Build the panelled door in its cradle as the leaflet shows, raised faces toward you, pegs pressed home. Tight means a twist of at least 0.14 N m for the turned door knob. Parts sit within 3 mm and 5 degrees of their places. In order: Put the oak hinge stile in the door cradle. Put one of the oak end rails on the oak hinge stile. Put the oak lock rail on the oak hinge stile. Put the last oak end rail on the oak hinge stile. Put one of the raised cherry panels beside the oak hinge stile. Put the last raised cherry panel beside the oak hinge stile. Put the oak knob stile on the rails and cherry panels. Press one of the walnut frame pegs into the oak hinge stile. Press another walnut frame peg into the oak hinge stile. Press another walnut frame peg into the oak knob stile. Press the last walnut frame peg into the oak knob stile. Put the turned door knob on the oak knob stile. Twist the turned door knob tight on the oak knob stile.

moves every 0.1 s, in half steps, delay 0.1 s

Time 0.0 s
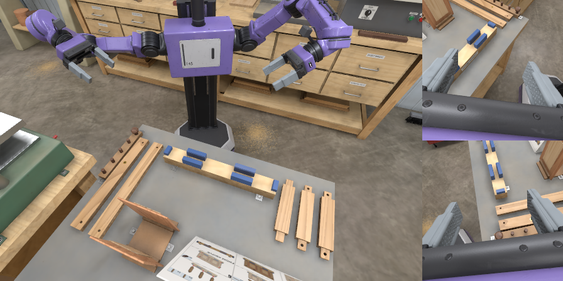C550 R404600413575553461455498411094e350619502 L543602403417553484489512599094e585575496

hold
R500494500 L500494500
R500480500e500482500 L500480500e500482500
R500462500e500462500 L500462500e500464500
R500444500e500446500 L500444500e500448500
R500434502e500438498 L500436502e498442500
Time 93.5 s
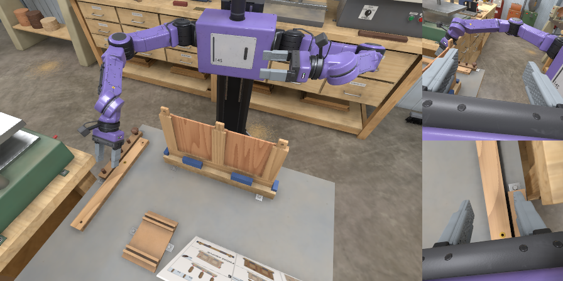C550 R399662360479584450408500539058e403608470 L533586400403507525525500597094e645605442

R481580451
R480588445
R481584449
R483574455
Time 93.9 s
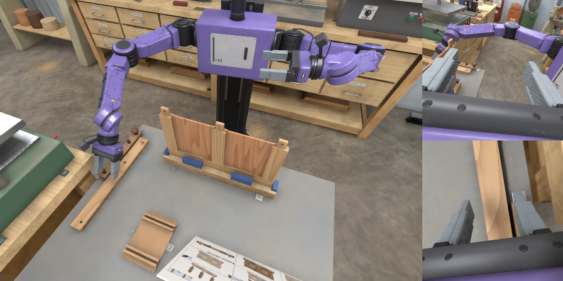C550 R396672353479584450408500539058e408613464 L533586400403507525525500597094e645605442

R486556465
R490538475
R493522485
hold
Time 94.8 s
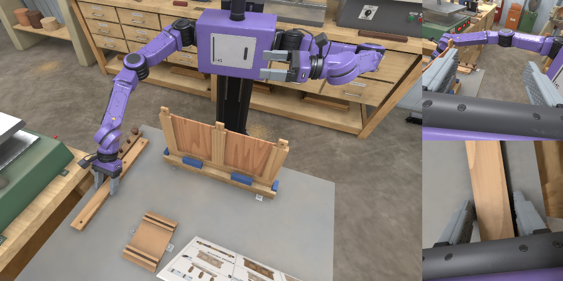C550 R394684346479584450408500539058e418620455 L533586400403507525525500597094e645605442

R500500500500500500460
R500500500500500500460
R500500500500500500490
R500496500500500500490
R504476502500500500490
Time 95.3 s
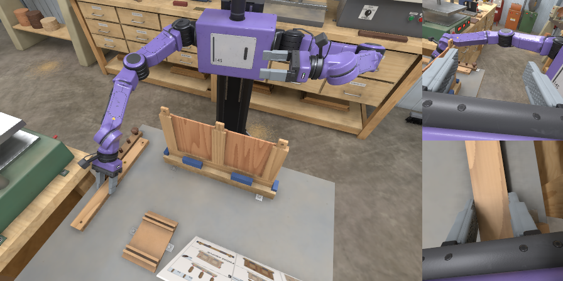C550 R394684346479584450408500539044e418620455 L533586400403507525525500597094e645605442

R508450505
R516408507
R523376512
R527354512500498502500
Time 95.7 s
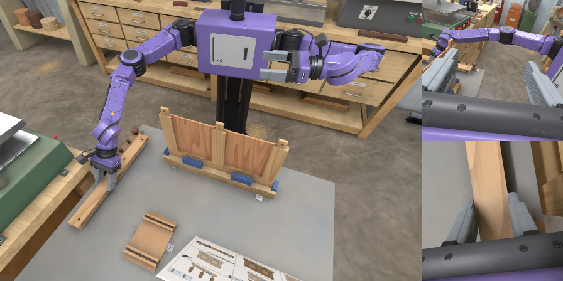C550 R395676347479583449408500539044e415617457 L533586400403507525525500597094e645605442

R531344516500496504500
R533340516500494506500
R537334518497492510500e484434527
R541330521495490512500e491430521
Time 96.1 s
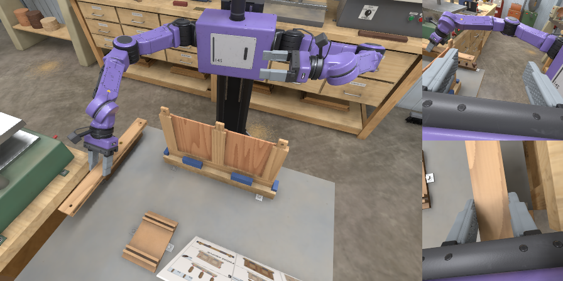C550 R400652349478583448407498537044e411605461 L533586400403507525525500597094e645605442

R541328523495490514500e494434526
R543328521493488516500e503426518
R547336521493486518500e507430518
R555352518490482523500
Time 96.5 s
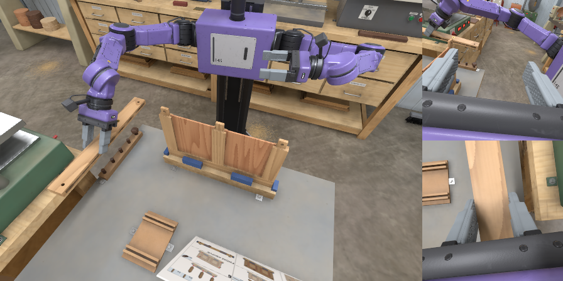C550 R406625352475579444405492531044e409594465 L533586400403507525525500597094e645605442

R565372514488478527500 L500500500500500498460
R577398511486472535500 L494496496498500494460
R586420508483468543500 L485490487495502486468
R596440506481464549500 L472482476492502475500
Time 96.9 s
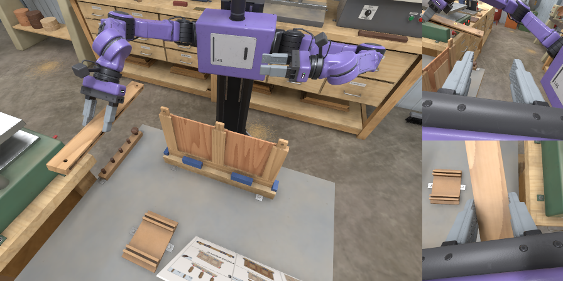C550 R417604354470570435405478520044e411585468 L533586400404508525525500597054e645605442

R602452505478460553500 L460474467488504467500
R606460503478458553500 L454470463487504461500
R608462503476458553500 L452468461485504457500
R612464503476458553500 L454466461485504455500
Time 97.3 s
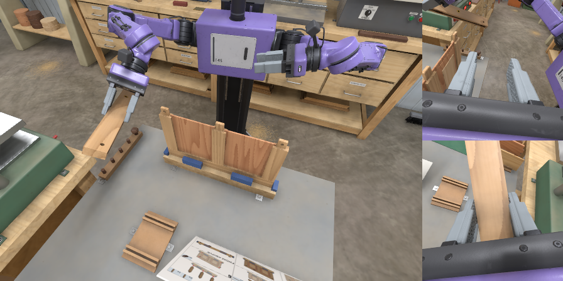C550 R433597355468552421412452504044e411581471 L527582394407527527528501596045e638599433

R616464506476458555500 L455466459485504455500
R624472508478458555500e515488491 L455466459487504457500
R632480511478458555500 L455466459485504457500
R645496514478458555500 L455466457485504457500
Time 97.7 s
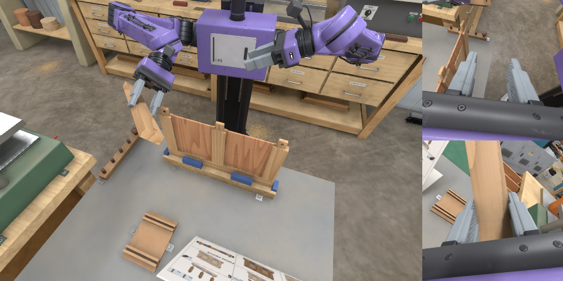C550 R452591355475532409432427493044e412578471 L520577388418551526531501595045e624587424

R655508516476458555500 L457468457485504457500
R667518521476458555500 L457474459485504459500
R675526524476458553500 L458482461487504461500
R679530526478458553500 L460498461488504465500
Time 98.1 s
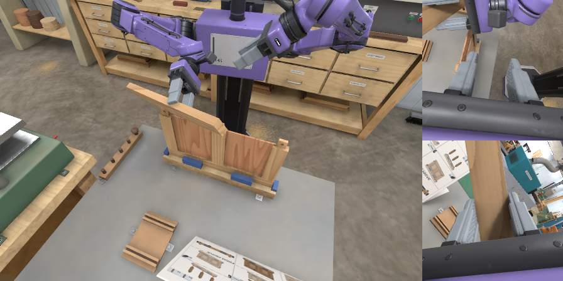C550 R477593357490515402459409491044e417576466 L513572381433571523534501594045e605574420

R679532526478458553500e574490449 L462514463490504469500
R671532525479460551500e575494451 L464536466490504473500
R653532522481464547500e571498457 L466552470491502477500
R607526517486476533500 L466564470493502482500
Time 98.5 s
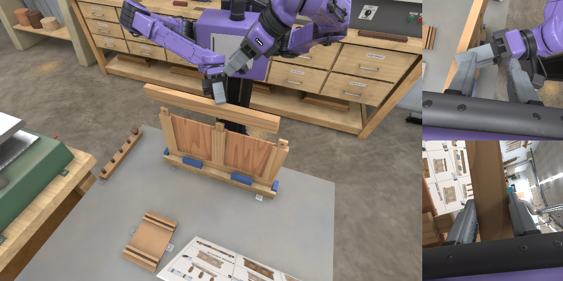C550 R506598361511503401489401496044e429574458 L506574375447582520536500593045e586567421

R559518510 L468568472493502484500
R522510505496494506500 L472560476495502488500
L477548482495502490500
L485530489
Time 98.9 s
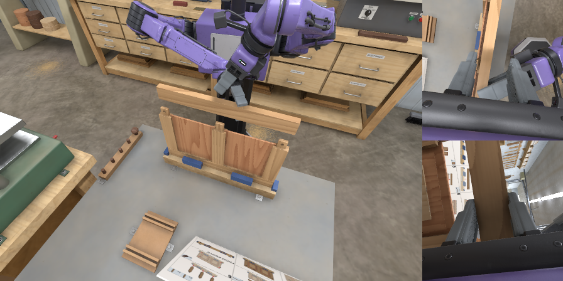C550 R516601363519499402500400501044e436574454 L501585370455587518538500593045e577570420

R500500500500500502500
hold
hold
hold
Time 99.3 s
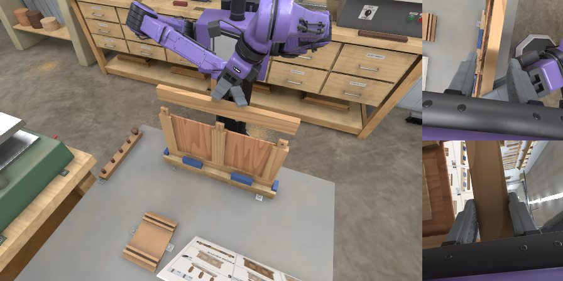C550 R516601363519499402500400501044e436574454 L500587369456588518538500593045e574571419

hold
hold
L490522505
L479544509
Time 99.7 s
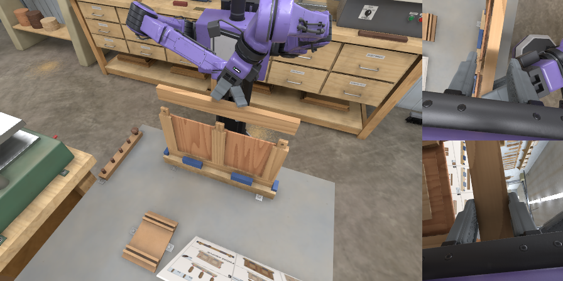C550 R516601363519499402500400501044e436574454 L500588369456588517538500593045e574571419

L469562512
L467562512
L475548510
L484530507
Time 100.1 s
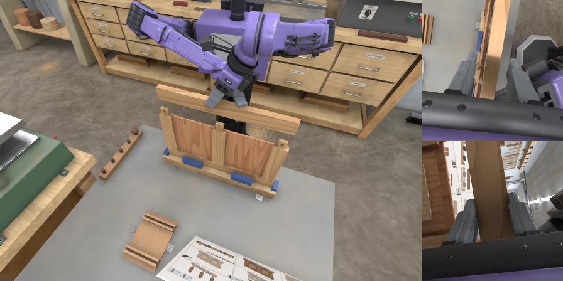C550 R516601363519500402500400501044e436574454 L495597371457588518538500593045e577574417

hold
hold
hold
hold
L500500502500500500460
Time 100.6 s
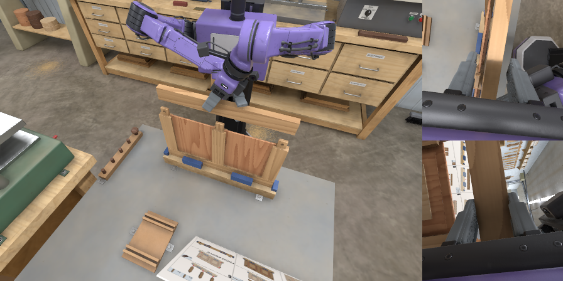C550 R516601363519500402500400501044e436574454 L494599372456588518538500593045e578575416

L500500502500500500460
L500500502500500500460
L500500500500500500481
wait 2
R500498502
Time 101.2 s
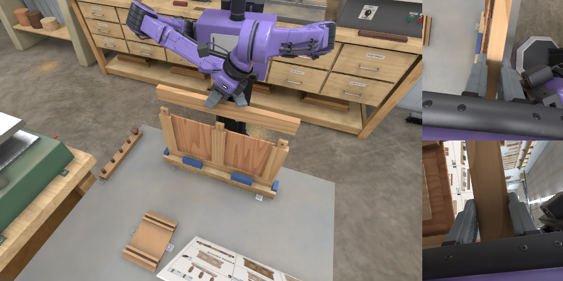C550 R516601363519500402500400500044e436574454 L494599372456588518538500593020e578575416

hold
hold
R500498502500500500521
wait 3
R497500510
R494500530
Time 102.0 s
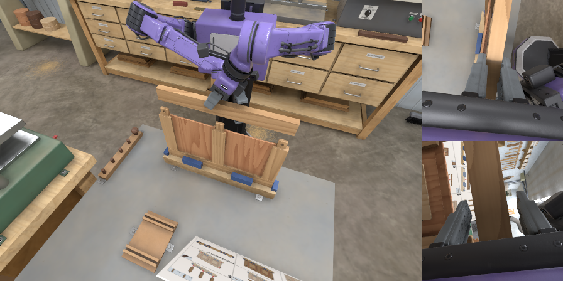C550 R516601363519500402500400500065e435574454 L494600372456588518538500593020e578575416

R484500553502502498460
R471500578505506492500
R446500583511516479500
R419502573520530463500
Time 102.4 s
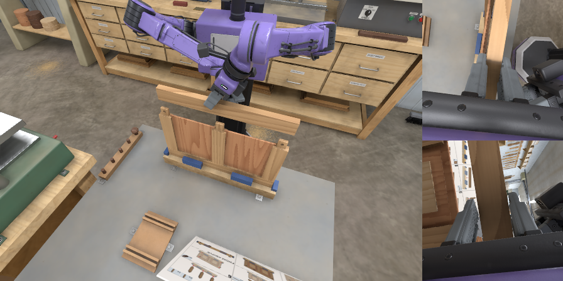C550 R514601369519500402499400499031e433572457 L494600372456588518538500593020e578575416

R398506553530540448500
R385508540536548438500
R379510536539552432500
R377510536541554431500
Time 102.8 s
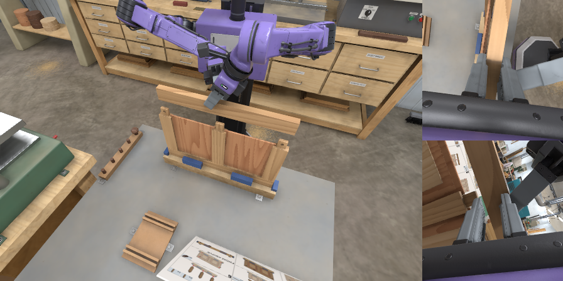C550 R500602380502511401474404489025e425571464 L494600372456588518538500593020e578575416

R377512538541554431500 L500498500
R377510538541554431500 L498500496
R379512540541554431500 L497504490
R381512540541554431500 L493508484
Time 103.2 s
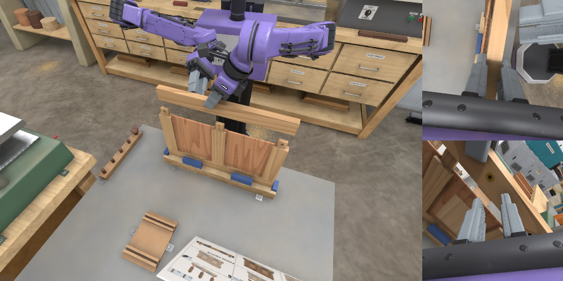C550 R480603385483536408436425483025e415574472 L494600371456588518538500593020e577575416

R383512540543554431500 L491510479
R385512540543554431500 L491510479
R382512532541554431500e455544545 L493512484
R375518518541554433500 L497512492
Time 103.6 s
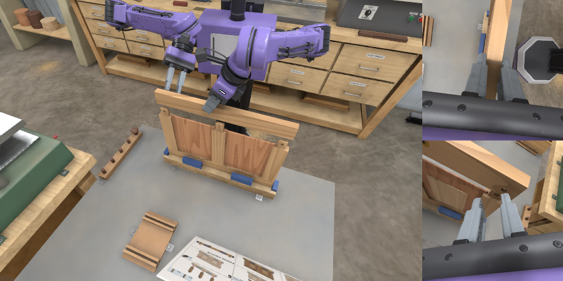C550 R459606393477566428407463495025e404581482 L493602368456588518538500593020e573577416

R378520502536548438500
R393520489531540450500
R425514487520528465500 L502500500
R458508491511516481500
